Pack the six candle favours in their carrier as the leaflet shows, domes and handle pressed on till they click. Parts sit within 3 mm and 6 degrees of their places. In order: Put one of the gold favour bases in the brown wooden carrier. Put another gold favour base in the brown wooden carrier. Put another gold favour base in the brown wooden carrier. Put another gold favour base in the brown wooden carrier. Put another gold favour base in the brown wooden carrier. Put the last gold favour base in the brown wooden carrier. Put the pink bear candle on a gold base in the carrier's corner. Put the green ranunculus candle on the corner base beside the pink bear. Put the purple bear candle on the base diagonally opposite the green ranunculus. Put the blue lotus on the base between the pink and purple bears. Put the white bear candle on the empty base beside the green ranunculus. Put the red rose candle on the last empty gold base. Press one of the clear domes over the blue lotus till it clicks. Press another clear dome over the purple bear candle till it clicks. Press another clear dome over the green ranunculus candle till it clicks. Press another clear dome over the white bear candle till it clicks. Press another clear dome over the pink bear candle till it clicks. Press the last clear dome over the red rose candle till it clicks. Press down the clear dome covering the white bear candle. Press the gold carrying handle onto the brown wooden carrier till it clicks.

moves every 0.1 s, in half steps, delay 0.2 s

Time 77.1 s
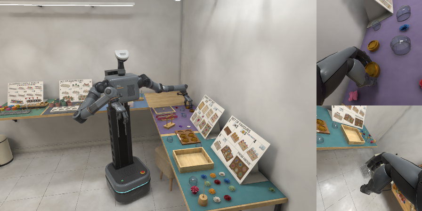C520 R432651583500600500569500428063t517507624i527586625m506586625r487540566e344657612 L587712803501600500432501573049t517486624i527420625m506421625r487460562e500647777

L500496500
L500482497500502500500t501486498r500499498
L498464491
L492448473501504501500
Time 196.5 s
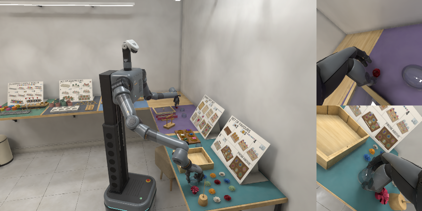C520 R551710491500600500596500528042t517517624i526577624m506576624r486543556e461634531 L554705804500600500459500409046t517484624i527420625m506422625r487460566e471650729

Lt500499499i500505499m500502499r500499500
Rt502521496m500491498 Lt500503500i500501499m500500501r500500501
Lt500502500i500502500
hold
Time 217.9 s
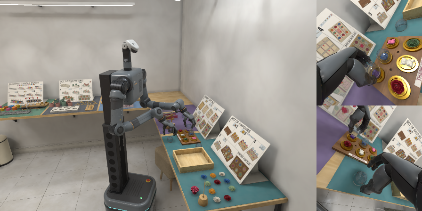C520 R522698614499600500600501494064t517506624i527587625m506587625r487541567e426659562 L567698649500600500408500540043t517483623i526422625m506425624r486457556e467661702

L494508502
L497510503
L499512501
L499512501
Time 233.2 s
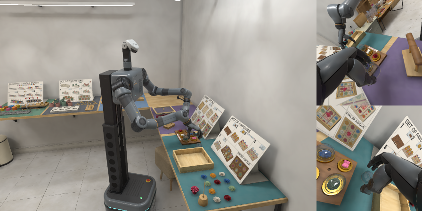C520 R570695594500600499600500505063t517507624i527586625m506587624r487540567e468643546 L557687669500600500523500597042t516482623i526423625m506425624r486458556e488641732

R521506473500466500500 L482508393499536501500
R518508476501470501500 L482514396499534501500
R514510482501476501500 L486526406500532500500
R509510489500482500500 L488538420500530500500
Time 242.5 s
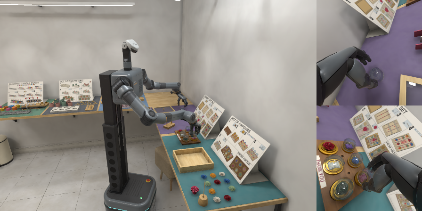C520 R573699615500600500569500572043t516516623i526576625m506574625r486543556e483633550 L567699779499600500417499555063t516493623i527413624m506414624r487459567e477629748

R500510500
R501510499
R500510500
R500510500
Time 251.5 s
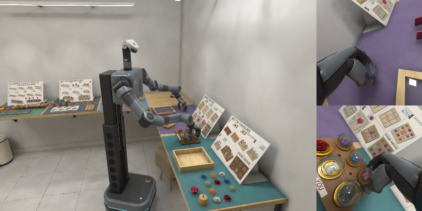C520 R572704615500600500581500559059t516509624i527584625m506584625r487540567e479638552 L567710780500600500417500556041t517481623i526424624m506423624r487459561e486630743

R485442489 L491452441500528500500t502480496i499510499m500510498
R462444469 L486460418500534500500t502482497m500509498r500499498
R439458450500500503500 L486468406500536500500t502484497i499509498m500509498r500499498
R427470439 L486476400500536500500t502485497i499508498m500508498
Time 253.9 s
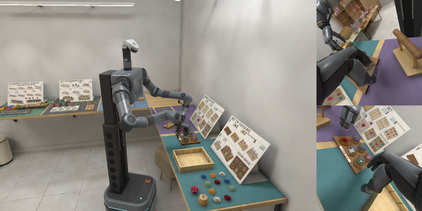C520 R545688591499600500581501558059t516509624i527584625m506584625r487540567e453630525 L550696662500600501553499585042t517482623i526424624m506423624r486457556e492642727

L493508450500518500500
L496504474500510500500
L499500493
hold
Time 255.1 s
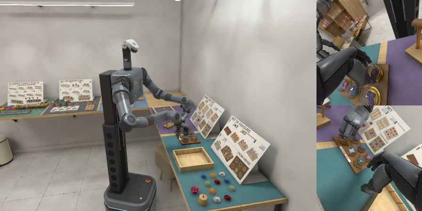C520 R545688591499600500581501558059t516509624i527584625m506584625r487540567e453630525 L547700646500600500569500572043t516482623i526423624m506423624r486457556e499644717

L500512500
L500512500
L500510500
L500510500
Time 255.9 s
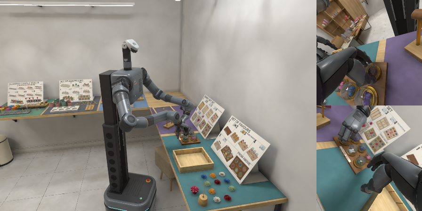C520 R544688591499600500581501558059t516509624i527584625m506584625r487540567e453630525 L547705646500600500569500572043t516482623i526423624m506423624r486457556e498645716

L500520500t504476494
L499524501
L503500500t502473493i499512498m500512497
L503498500t502473494
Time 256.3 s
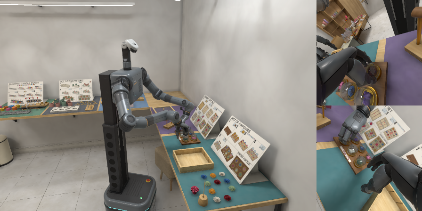C520 R544688591499600500581501558059t516509624i527584625m506584625r487540567e453630525 L547705646501600500569500572043t517483623i526424624m506423624r486457556e499645715

hold
hold
hold
hold
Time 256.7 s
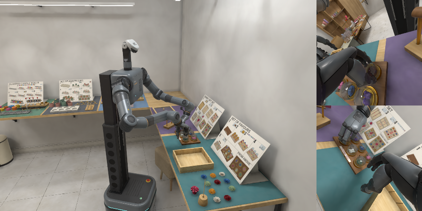C520 R545689591499600500581501558059t516509624i527584625m506584625r487540567e453630525 L547705646500600500569500572043t517483623i526424624m506423624r486457556e499645716

L500502500t501484497i499508499m500508498
L499502501t500497500i500501500m500501500
Lt500501500i500499500m500499500
Lt500501500i500498500m500499500
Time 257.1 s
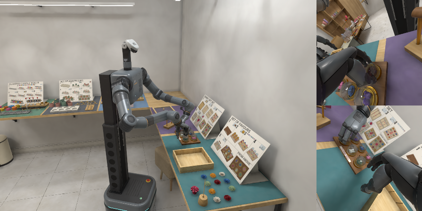C520 R544688591499600500581501558059t516509624i527584625m506584625r487540567e453630525 L547705646500600500569500572043t517483623i526424624m506423624r486457556e499645716

Lt500501500i500498500m500498500
Lt500502500i500498500m500497500
Lt500507500i501494500m500493500r500501503
Lt500506500i500495500r500501505
Lt500504500m500497500r500501505
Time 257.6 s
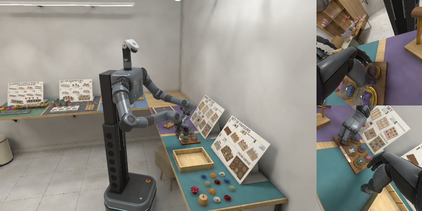C520 R545688591499600500581501558059t516509624i527584625m506584625r487540567e453630525 L547705646500600500569500572049t517486623i526421624m506420624r486457556e498645716

Lr500501506
L500494500r500501505
L500480500t500499500r500501504
L500466494
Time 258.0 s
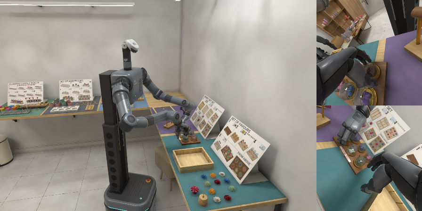C520 R544688591499600500581501558059t516509624i527584625m506584625r487540567e453630525 L547705646500600500569500572059t517491623i527416624m506415624r487459562e498645716

L504452480r500500501
L508450458r500500501
L512464433499500501500
L513480421
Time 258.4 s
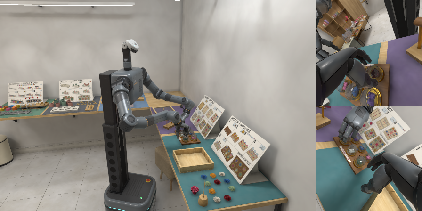C520 R544688591499600500581501558059t516509624i527584625m506584625r487540567e453630525 L547698645500600500569500572058t517491623i527416624m506415624r487460566e500644716

L512494433
L508502455
L502502482
L499500496
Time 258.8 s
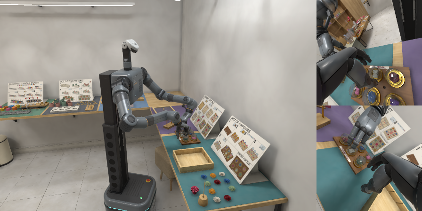C520 R545689591499600500581501558059t516509624i527584625m506584625r487540567e453630525 L550693630500600500569500572058t517491623i527416624m506415624r487460567e506643706

hold
L500500500
L501506501
L501516501
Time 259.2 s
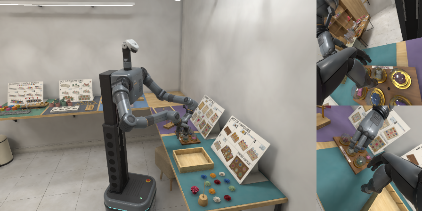C520 R544688591499600500581501558059t516509624i527584625m506584625r487540567e453630525 L550693627500600500569500572058t517490623i527416624m506415624r487460567e507643704

L500526503
L500536503
L500540503t500495500i500505500m500504500
L500536500501500499500t500494500i499506500m500510500
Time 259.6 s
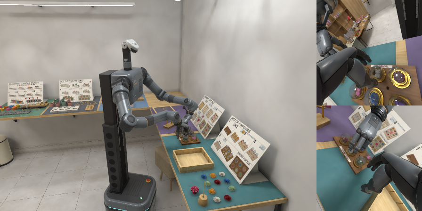C520 R545688591499600500581501558059t516509624i527584625m506584625r487540567e453630525 L551697628500600500569500572058t517490623i527416624m506415624r487460567e506643703

L500526500m500511500
Lt500496500i500505500m500505500
Lt500499500i500501500m500499500
Lt501492500i500503500m500502500r500500499
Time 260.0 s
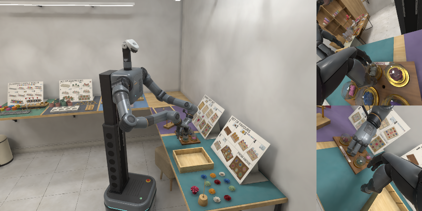C520 R545688591499600500581501558059t516509624i527584625m506584625r487540567e453630525 L551704628500600500569500572047t517486623i526421624m506423624r487460567e506644702

L500502500t501485498i500506499m500506498r500500497
Lt501482497i499509499m500508498
Lm500508498r500500497
L500500500t501482497i499511499m500510498r500500497
L501500504r500500497
L502500506t502482497i499510499r500500497
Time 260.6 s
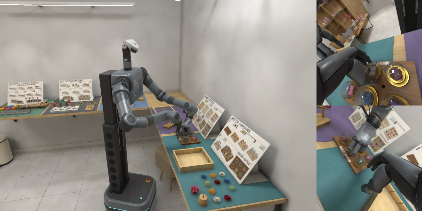C520 R544688591499600500581501558059t516509624i527584625m506584625r487540567e453630525 L551704628500600500569500572044t516484623i526422624m506424624r487460563e506644702

Lr500500497
Lt501489499i500506499m500506499r500500499
Lt500498500i500501500m500501500r500500501
Lt500501500i500499500m500499500r500500502
Lt500501500i500499500m500499500
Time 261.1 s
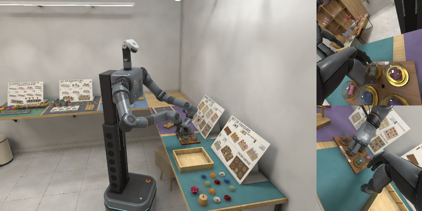C520 R544688591499600500581501558059t516509624i527584625m506584625r487540567e453630525 L551704628500600500569500572045t516484624i526422625m506424624r487460560e506644702

Lt500502500i500498500m500498500
Lt500503500i500498500m500498500
Lt500506500i501495500m500494500r500500502
Lt501505500m500494500r500500504
Lt501503500i500497500r500500504
Lm500499500r500500503
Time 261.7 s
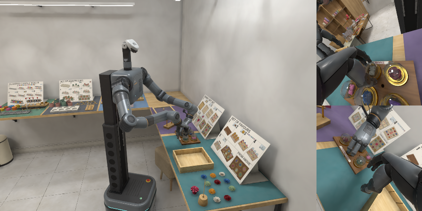C520 R545688591499600500581501558059t516509624i527584625m506584625r487540567e453630525 L551704629500600500569500572055t516489624i527417625m506418624r487460562e506644702

Lr500500502
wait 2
L500484500
L500468500
L493454498500494500500
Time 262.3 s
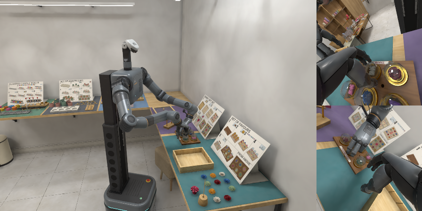C520 R545688591499600500581501558059t516509624i527584625m506584625r487540567e453630525 L551704629500600500569500572059t517491624i527416625m506416624r487460566e506644702

L488448495500488500500
L490464495500490500500e512480532
L497486497e537452539
L501498499e548438535
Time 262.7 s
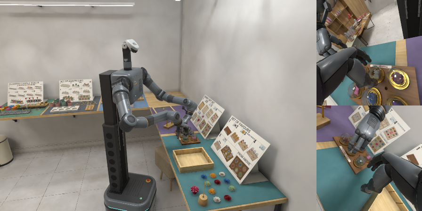C520 R545688591499600500581501558059t516509624i527584625m506584625r487540567e453630525 L550695628501600500566500575059t517491624i527416625m506416624r487460566e505644705

Le548436530
L501498499e545432524
Le543432515
Le539430508
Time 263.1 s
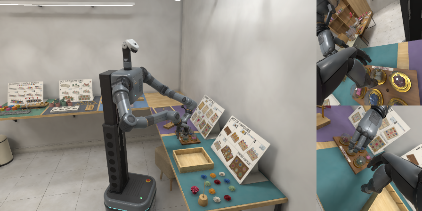C520 R545689591499600500581501558059t516509624i527584625m506584625r487540567e453630525 L549694628500600501564499576059t517491624i527416625m506416624r487460566e514632713

L500498500497500500500e537432502
L501498499e536434492
L500500497e533434486
L500498497e529436482
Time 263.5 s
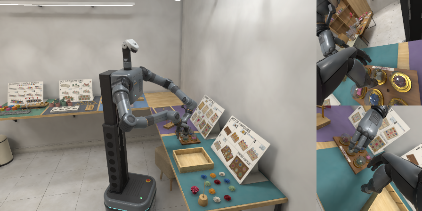C520 R544688591499600500581501558059t516509624i527584625m506584625r487540567e453630525 L549694628500600500564500577059t517491624i527416625m506416624r487460566e523617715

L499496499t500498500i500502500m500502500e525438480
L483472496500488500500t500495500i499507500m500507500
L464440492500474500500t500495500i499510500m500505500
L447422494500466500500t500495500i500505500m500505500
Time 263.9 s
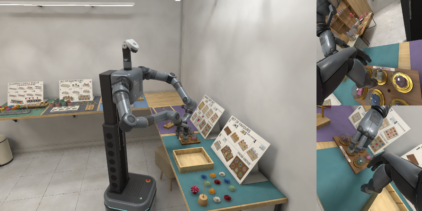C520 R545688591499600500581501558059t516509624i527584625m506584625r487540567e453630525 L549694628500600500564500577058t517491624i527416625m506416624r487460566e529603711

L436416498500464500500t500496500i500504500m500505500
Re500500500 L428420503500464500500t500496500i500502500e477424550
L424428508500464500500t500496500
L424442520500464500500t500499500i500502500
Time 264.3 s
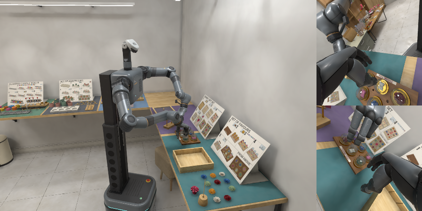C520 R545688591499600500581501558059t516509624i527584625m506584625r487540567e453630525 L539679627501600500544499590045t517485624i526424625m506423625r487460566e527589721

L429460531499464501500t500494499i500504499m500504499r500500499e454468560
L450482534499470501500t499500500i500501500m500501500r500500501e467456535
L477502531499478501500t500499500i500499500m500499500e487432498
L491512529500482500500r500500501e495430483
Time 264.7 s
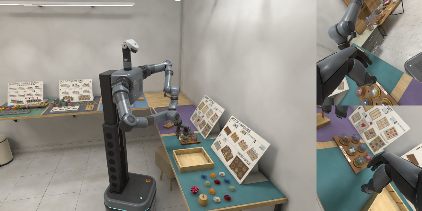C520 R545688591499600500581501558059t516509624i527584625m506584625r487540567e453630525 L523666631501600500518500598038t517481623i526427625m506426624r487460566e519577733

L493514531501484501500m500499500e490458495
L495520539501480501500e479498524
L503526554501472501500e465526545
L509530564500466500500e451534560
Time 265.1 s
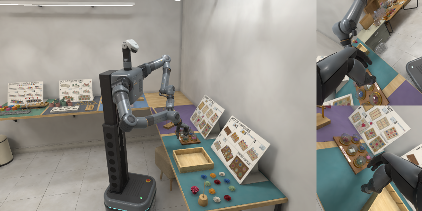C520 R545689591499600500581501558059t516509624i527584625m506584625r487540567e453630525 L519667637501600500503500600038t517481623i526426625m506426624r487460567e516565733

L515528562500464500500
L518526559500462500500
L517524558500462500500
L514520557500464500500
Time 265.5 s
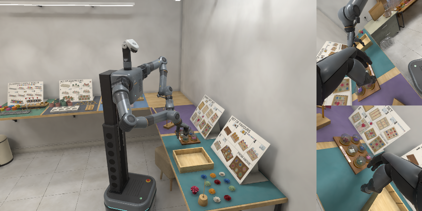C520 R544688591499600500581501559059t516509624i527584625m506584625r487540567e453630525 L520672649500600500479500598038t517481623i526426625m506426624r487460567e506572744

L514516557500464500500
L514514560500464500500
L513514563500464500500
L511510563500464500500
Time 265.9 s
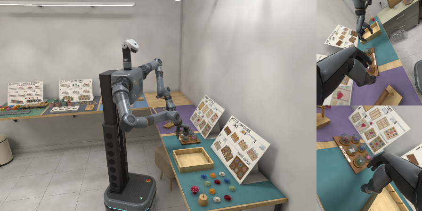C520 R544688591499600500581501558059t516509624i527584625m506584625r487540567e453630525 L524676662500600500453500588038t517481623i526426625m506426624r487460567e494575753

L508506560500466500500
L503504554500474500500
L497504548500482500500
L497502535500490500500
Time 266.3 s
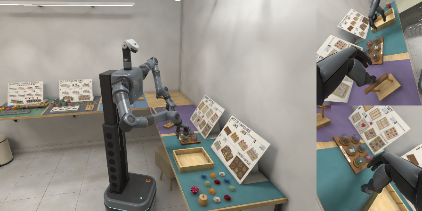C520 R545688591499600500581501558059t516509624i527584625m506584625r487540567e453630525 L526679675500600500431500572038t517481623i526426625m506426624r487460567e484573756

L498500518
L498500504
hold
hold
